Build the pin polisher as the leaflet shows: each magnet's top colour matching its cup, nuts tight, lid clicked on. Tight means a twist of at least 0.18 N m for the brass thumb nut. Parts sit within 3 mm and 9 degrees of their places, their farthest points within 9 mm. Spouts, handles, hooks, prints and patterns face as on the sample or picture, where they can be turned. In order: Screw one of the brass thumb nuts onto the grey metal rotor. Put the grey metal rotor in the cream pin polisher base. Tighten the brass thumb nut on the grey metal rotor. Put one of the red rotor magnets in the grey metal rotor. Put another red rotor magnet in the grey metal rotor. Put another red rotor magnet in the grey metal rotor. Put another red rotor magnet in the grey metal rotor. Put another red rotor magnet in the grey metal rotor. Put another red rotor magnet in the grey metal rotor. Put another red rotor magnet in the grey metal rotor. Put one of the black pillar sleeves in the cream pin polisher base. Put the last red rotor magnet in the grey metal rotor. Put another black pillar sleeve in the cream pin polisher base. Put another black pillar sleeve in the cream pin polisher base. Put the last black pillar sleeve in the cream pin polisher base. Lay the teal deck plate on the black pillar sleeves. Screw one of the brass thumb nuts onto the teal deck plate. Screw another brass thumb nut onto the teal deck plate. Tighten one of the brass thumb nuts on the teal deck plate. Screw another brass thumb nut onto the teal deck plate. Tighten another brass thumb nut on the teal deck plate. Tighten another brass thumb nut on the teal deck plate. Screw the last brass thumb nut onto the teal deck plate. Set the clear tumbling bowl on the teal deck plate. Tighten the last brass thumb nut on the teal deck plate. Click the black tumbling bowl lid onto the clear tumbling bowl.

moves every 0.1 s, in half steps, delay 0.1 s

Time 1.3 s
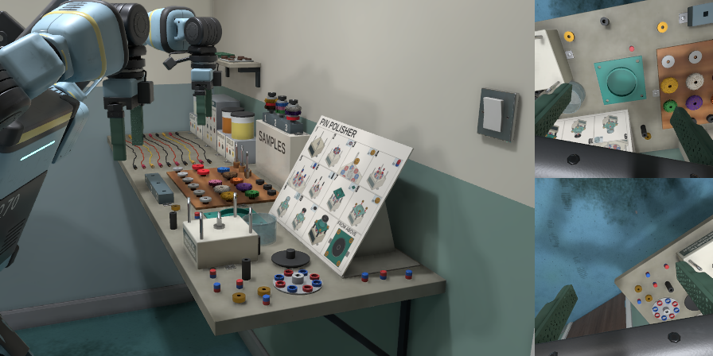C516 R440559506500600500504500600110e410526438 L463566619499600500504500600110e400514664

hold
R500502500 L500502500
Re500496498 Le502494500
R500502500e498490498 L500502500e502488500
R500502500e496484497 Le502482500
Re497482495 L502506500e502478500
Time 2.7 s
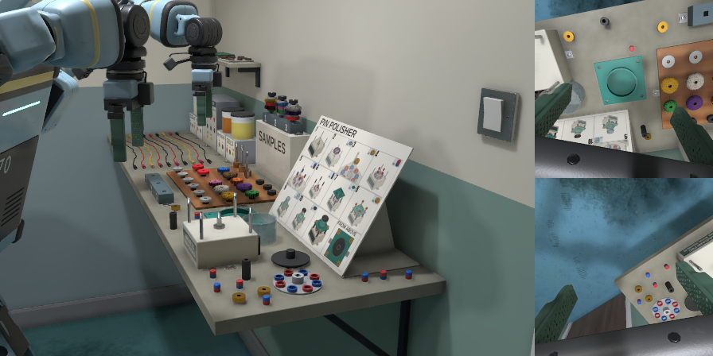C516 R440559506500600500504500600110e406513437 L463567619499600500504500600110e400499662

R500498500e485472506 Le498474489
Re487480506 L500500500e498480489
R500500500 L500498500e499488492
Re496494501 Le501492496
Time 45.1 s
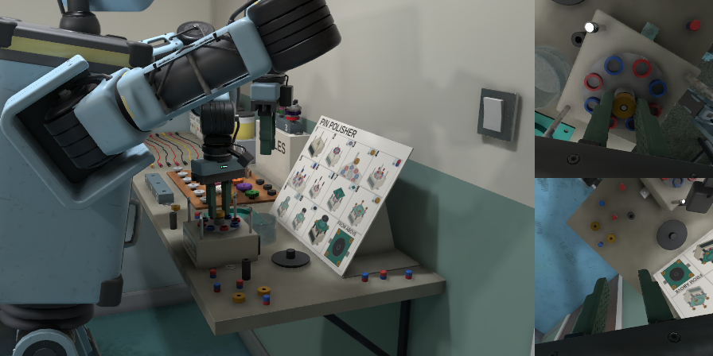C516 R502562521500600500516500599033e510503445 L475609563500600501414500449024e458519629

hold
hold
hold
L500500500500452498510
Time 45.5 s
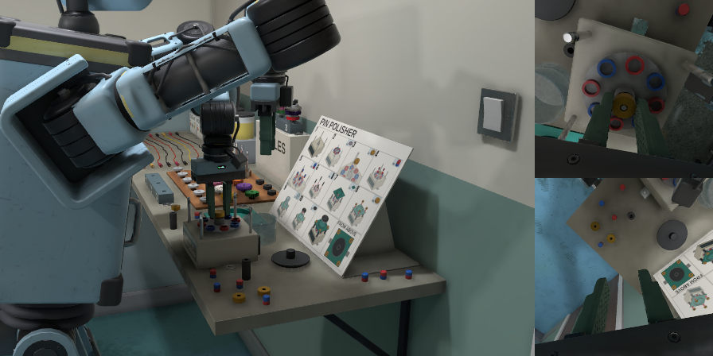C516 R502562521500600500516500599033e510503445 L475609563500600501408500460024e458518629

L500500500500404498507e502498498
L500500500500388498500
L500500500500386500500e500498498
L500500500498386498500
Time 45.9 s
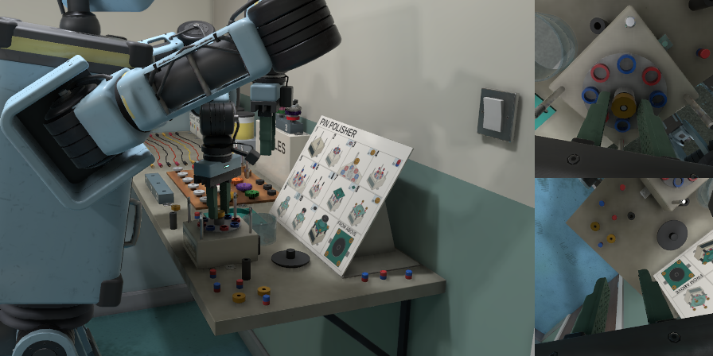C516 R502562521500600500516500599033e510503445 L475609563500600502453501412031e458519629

L500500500498386498500e500498500
L498502500498386500500
L500500500500386500500e500498498
L500498500500386498500
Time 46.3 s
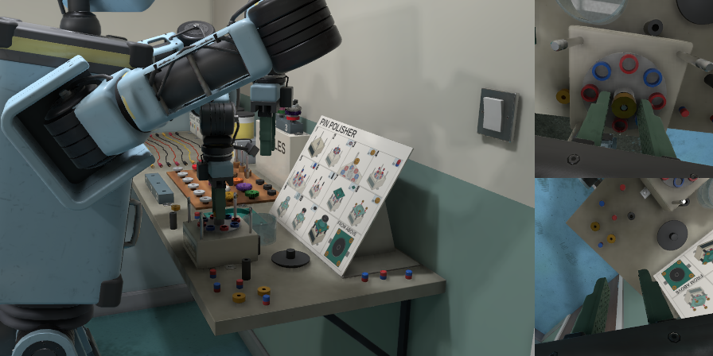C516 R502562521500600500516500599033e510504445 L475610563500600501536501407031e458519629

L500500500500386498500e500496498
L498504500498384500500
L500500500498384500500e500498500
L500498500500386500500
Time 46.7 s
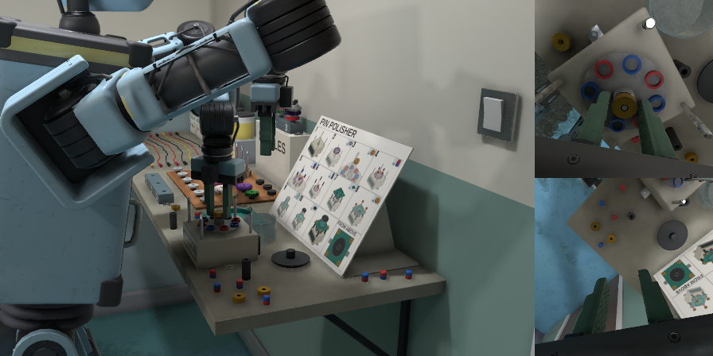C516 R502562521500600500516500599033e510503445 L475610563500600501594501467031e458518628

L500500500500386500500
L500500500500386498500e500496498
L502500500500386498500
L500500500498386498500e500496498
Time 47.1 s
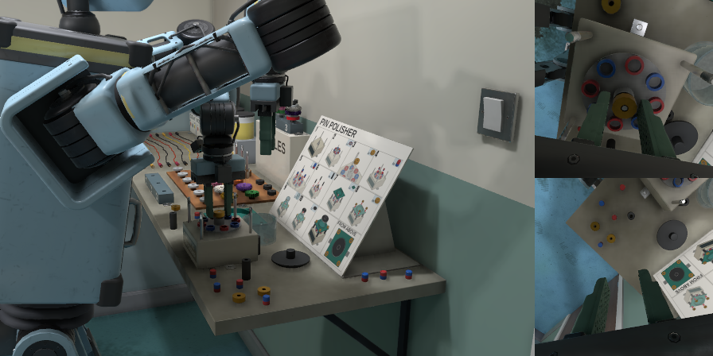C516 R502562521500600500516500599033e510503445 L475609563500600501587500550031e458518628

L500500500498394498500
L500500502500434500500
L500498500500476500500
L500500500
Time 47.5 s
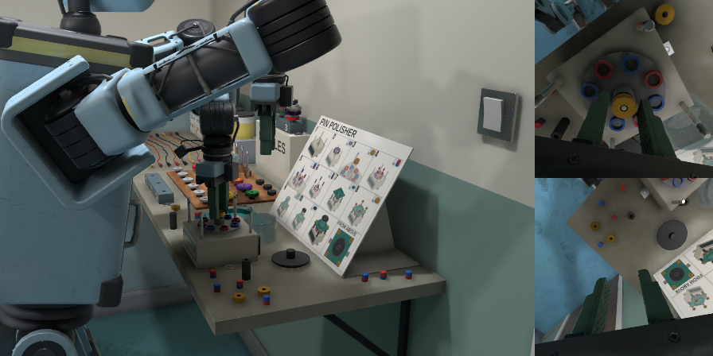C516 R502562521500600500516500599033e510503445 L475609563500600501542499591031e458518628

hold
L500500500500506500486
L500500500500532502500
L500500500500558502500e498498498
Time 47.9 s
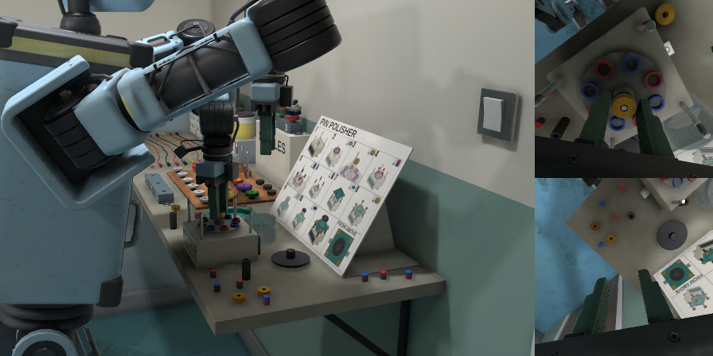C516 R502562521500600500516500599033e510503445 L475609563500600501546499589025e458518628

L500500500500570500500
L500500500500570500500
L500500500500558502500
L500500500502546502504
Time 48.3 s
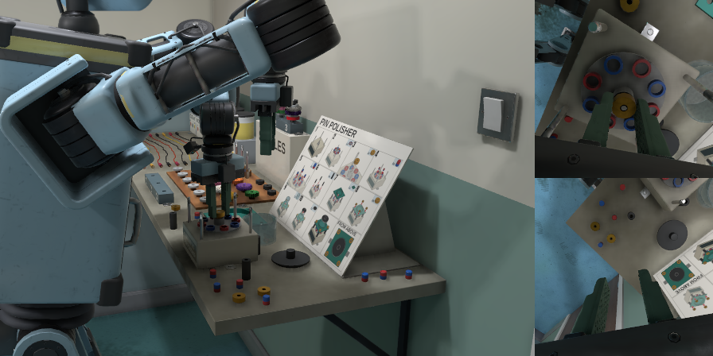C516 R502562521500600500516500599033e510503445 L475609563500600501583500556025e458518628

L500500500502540500500
L500500500500538500500e500496498
L500500500500538502500
L500500500502540502500
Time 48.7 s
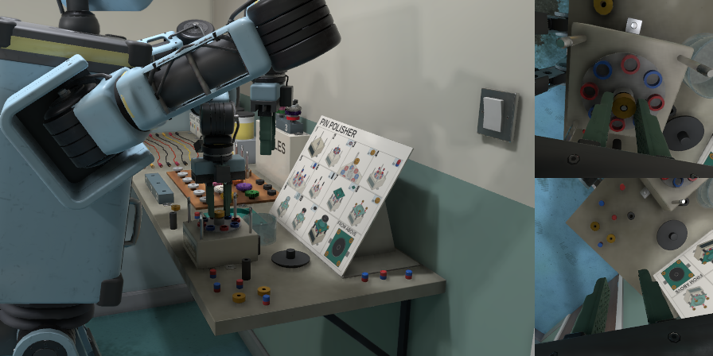C516 R502562521500600500516500599033e510503445 L475609563500600501596500528025e458518629

L500500500502540500500
L500500500500538502500
L500500500500538502500
L500500500502538500500e503496496
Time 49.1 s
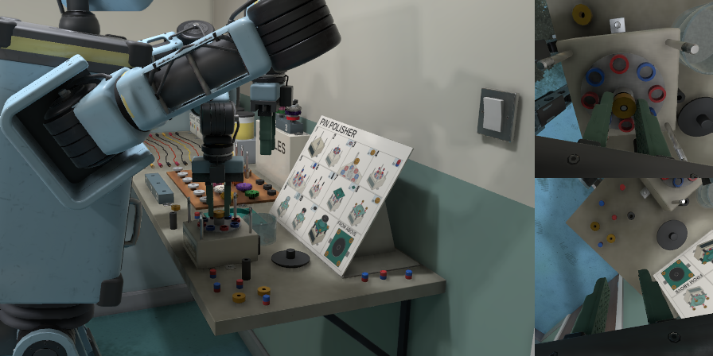C516 R502562521500600500516500599033e510503445 L475609563500600501600500499025e458518629

L500500500502540500500
L500500500502540502500
L500500500502538502500
L500500500502538502500
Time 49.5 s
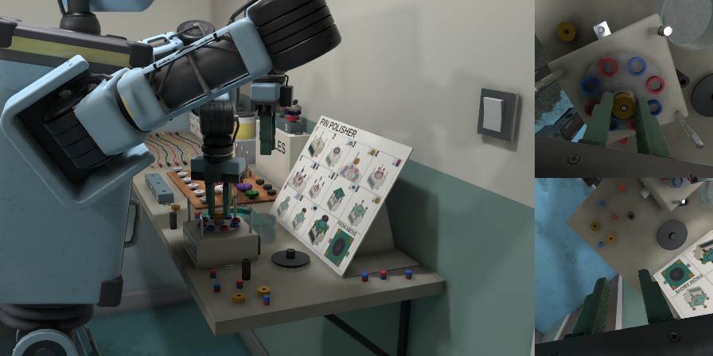C516 R502562521500600500516500599033e510503445 L475609563500600501595500469025e458518629

L498500500502538502500e501496496
L498500500502538502500
L498500500502540502500
L500500500502540502500
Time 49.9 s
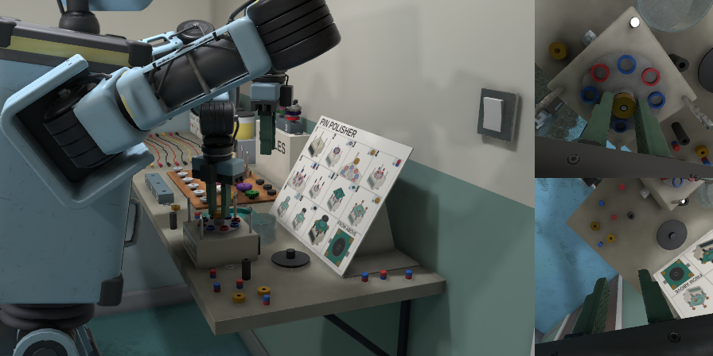C516 R502562521500600500516500599033e510503445 L475609563500600501582500443025e458518629

L500500500502538502500
L498500500502538502500e503496494
L498500500502538502500
L498500500502538502500
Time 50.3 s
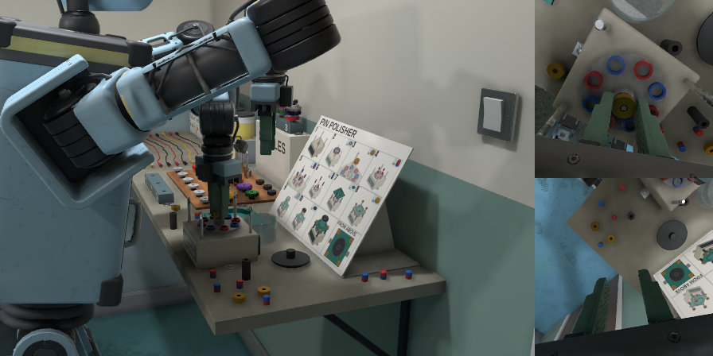C516 R502562521500600500516500599033e510503445 L475610563500600500562500421025e458518629

L498500500504540503500
L498500500504540503500
L500500500502538502500
L498500500502538500500e503494494
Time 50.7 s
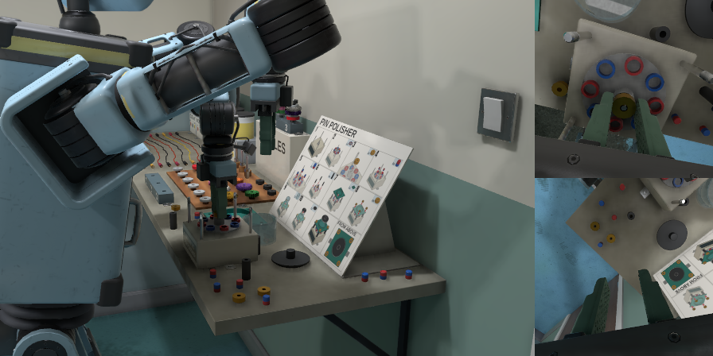C516 R502562521500600500516500599033e510503445 L475610563500600501536500407025e458519629

L498500500502540500500
L498500500502538502500
L498500500502530500500
L500500500500498500500
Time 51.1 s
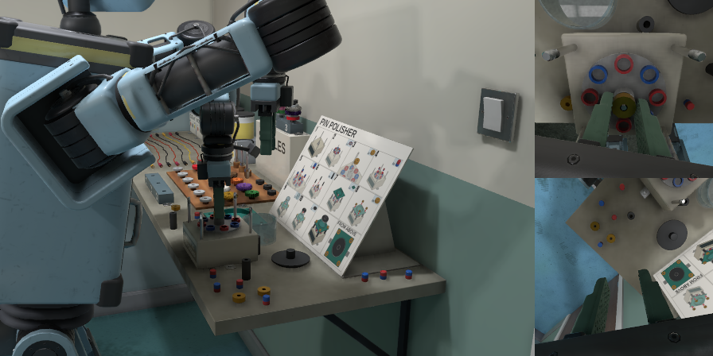C516 R502562521500600500516500599033e510503445 L475610563500600501511501401025e458518629

hold
hold
hold
hold
L500500500498510500500
